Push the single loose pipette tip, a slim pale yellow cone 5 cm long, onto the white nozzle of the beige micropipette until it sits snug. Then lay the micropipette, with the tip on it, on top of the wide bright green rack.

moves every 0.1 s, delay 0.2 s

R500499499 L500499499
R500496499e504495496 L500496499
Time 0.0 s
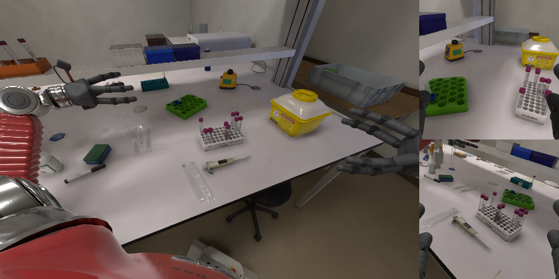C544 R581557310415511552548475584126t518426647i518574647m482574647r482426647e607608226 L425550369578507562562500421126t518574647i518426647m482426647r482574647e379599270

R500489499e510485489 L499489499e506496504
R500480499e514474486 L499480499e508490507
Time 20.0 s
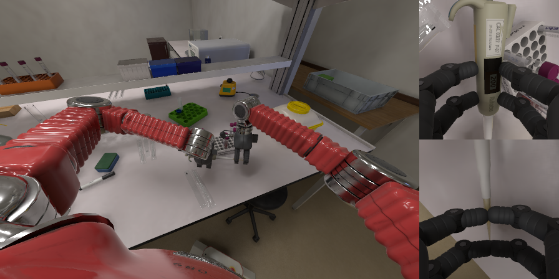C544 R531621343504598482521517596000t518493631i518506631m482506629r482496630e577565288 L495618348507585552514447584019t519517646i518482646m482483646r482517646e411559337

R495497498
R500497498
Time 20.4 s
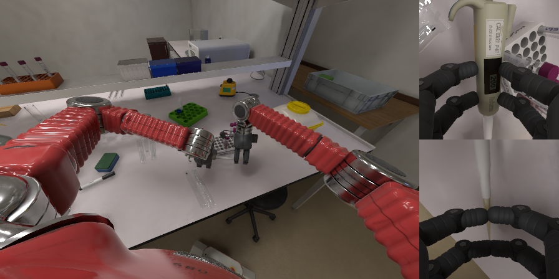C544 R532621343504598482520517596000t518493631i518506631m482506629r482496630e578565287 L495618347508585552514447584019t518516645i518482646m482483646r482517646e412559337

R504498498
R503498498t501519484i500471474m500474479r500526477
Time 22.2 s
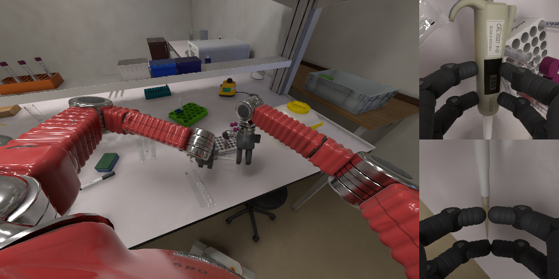C544 R534621343503598482520517597005t518488630i518509631m482510629r482492630e580566287 L496618347509585552514447584018t518516645i518482646m482483646r482517646e412559338

hold
hold
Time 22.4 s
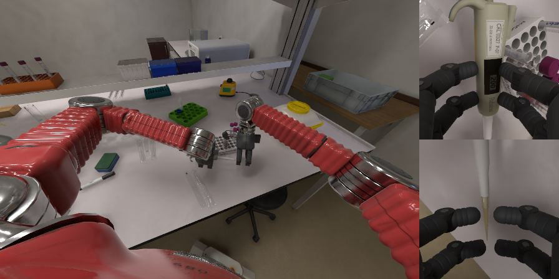C544 R534621343503598482520517597014t518484631i518514631m482514630r482486630e580566287 L496618347509585552514447584018t518516645i518482646m482483646r482517646e412559338

hold
hold
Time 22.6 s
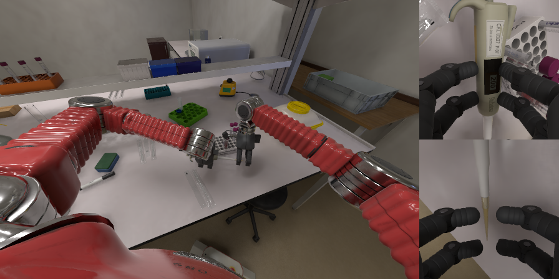C544 R533621343503598482520517597014t518485630i518515631m482514630r482485630e580566287 L496618347509585552514447584018t518516645i518482646m482483646r482517646e412559338

R506489499t500497500i500503499m500503500r500497500
R514479500t500494500i500507499m500507500r500493500e514484500 L499496500
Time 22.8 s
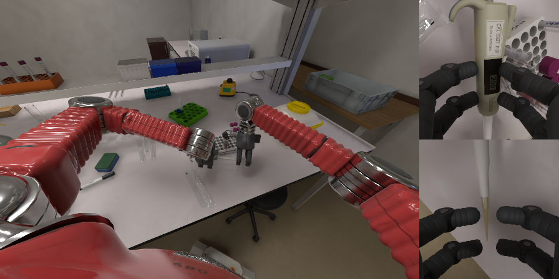C544 R533621343503598482520517597014t518485630i518515631m482514630r482485630e580566287 L496618347509585552514447584018t518516645i518482646m482483646r482517646e412559338

R525472500t500491501i500510500m500510500r500490500e522476499 L496485505500498500500
R531470499t500492501i500509500m500509500r500491500e526473496 L492472511501496501500
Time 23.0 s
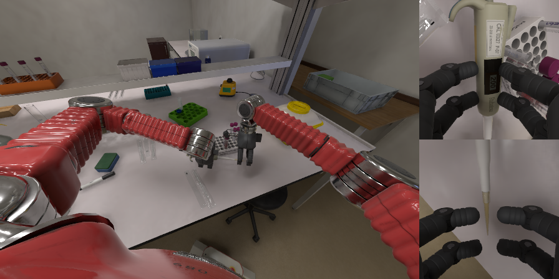C544 R536617343503598482520517597019t518482630i518517630m482517630r482483630e583563287 L496618347509585552514447584018t518516645i518482646m482483646r482517646e412558338

R531472498t500495500e525474494 L488461516501494501500
R529476497e522479493 L485454520501492501500
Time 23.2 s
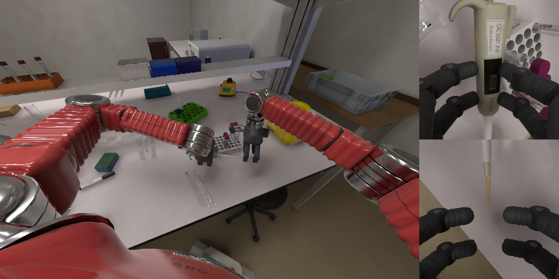C544 R543611343503598482520517597031t518476631i518524630m482523631r482476630e588557286 L495612350507585553512447584018t518516645i518482646m482483646r482517646e411556338

R524480497i500501500e518481494 L483451524501491501500
R518486498e513484495 L483456527501491501500
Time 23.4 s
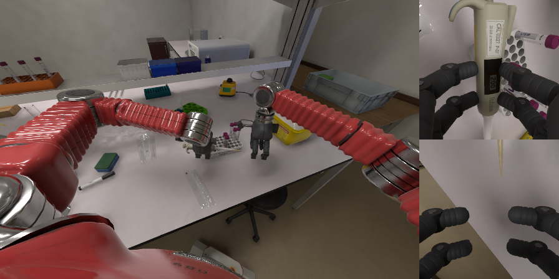C544 R549606342503598482520517597036t518474631i518526630m482526631r482474630e593552284 L491603354504584554508446584018t518516645i518482646m482483646r482517646e409551338

R510491499e507488498 L483465538502491501500
R503496499 L484478546502491501500
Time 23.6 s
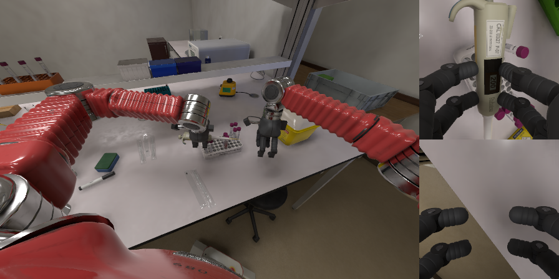C544 R553603342503598482520517597036t518474631i518526630m482526631r482474630e596549283 L488594360500584554503446584018t518516645i518482646m482483646r482517646e406546337

L484489551502491501500
L486495553502491500500
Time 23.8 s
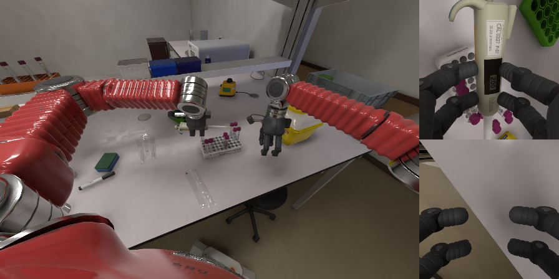C544 R554602342503598482520517597036t518474631i518526630m482526631r482474630e597547283 L484589370495583555498445583018t518516645i518482646m482483646r482517646e405544337

L487498554503492500500e505498502
L487499553503492501500e506497503
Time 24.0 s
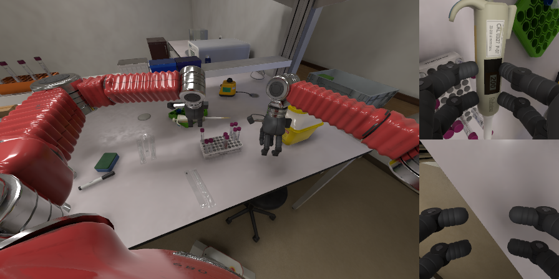C544 R554602342503598482520517597036t518474631i518526630m482526631r482474630e597547283 L481588381491583555492444583018t518516645i518482646m482483646r482517646e405543337

L487499553503492501500
L487499553503492501500
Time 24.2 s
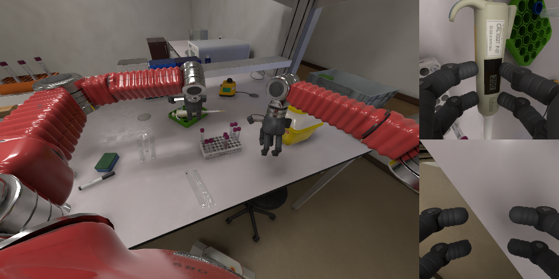C544 R554602342503598482520517597036t518474631i518526630m482526631r482474630e597547283 L478588393488582556487443581018t518516645i518482646m482483646r482517646e407543337

L487499553503493501500
L487499554503493500500
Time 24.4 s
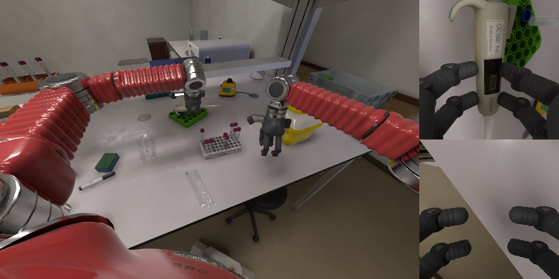C544 R554603342503598482520517597036t518474631i518526630m482526631r482474630e597547283 L475589404484581556483442579018t518516645i518482646m482483646r482517646e410543339

L488499553504492500500
L488500554504492501500
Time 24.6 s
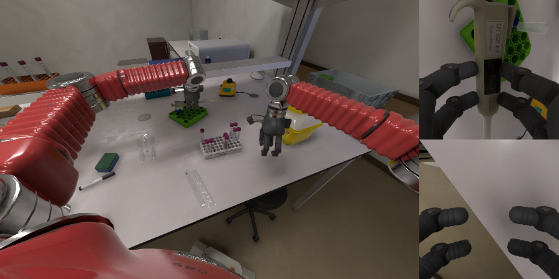C544 R554603342503598482520517597036t518474631i518526630m482526631r482474630e597547283 L472589416481580556479441578018t518516645i518482646m482483646r482517646e414543340

L488506553504492501500
L489513548504493500500
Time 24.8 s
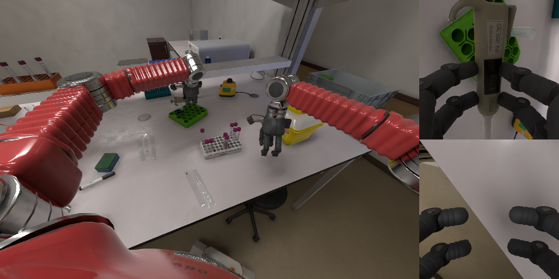C544 R554603342503598482520517597036t518474631i518526630m482526631r482474630e597547283 L470589425478579557475439575018t518516645i518482646m482483646r482517646e416544341

L491529537503495499500
L494542525503496499500
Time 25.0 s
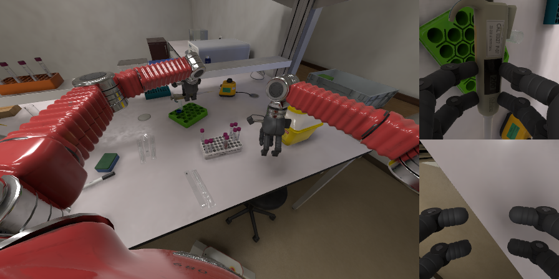C544 R554603342503598482520517597036t518474631i518526630m482526631r482474630e596547283 L467592438474578557470437572018t518516645i518482646m482483646r482517646e427545344

L496549515
L498547509
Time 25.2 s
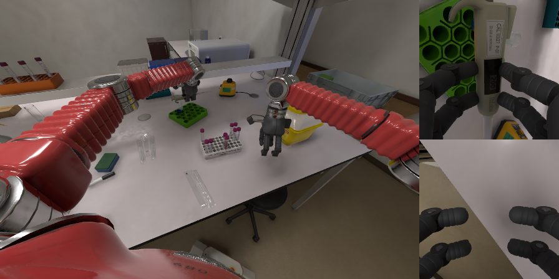C544 R554603342503598482520517597036t518474631i518526630m482526631r482474630e597547283 L465600444472577557467437570018t518516645i518482646m482483646r482517646e433549344

L499538505
L499527503t501467481i499545469m499545469r499456469
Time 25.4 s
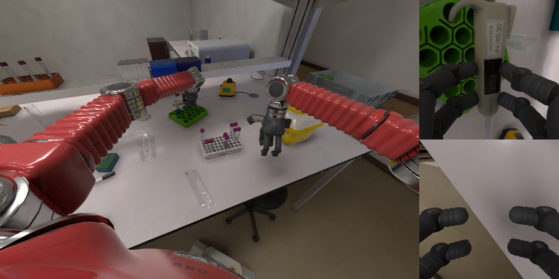C544 R554603342503598482520517597036t518474631i518526630m482526631r482474630e597547283 L465610447472577557467436570018t518516645i518482646m482483646r482517646e437554344

L500513501
hold
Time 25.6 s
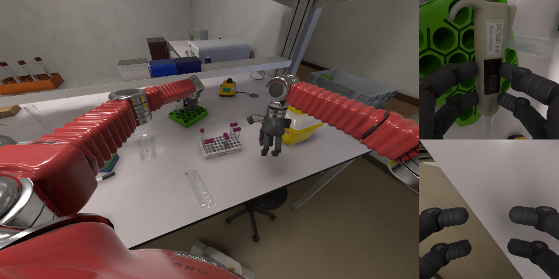C544 R554603342503598482520517597036t518474631i518526630m482526631r482474630e597547283 L464617448472577558467436569018t518516645i518482646m482483646r482517646e440557344

Li499546469m499545469r499456469
Li499546469m499545469r499456469
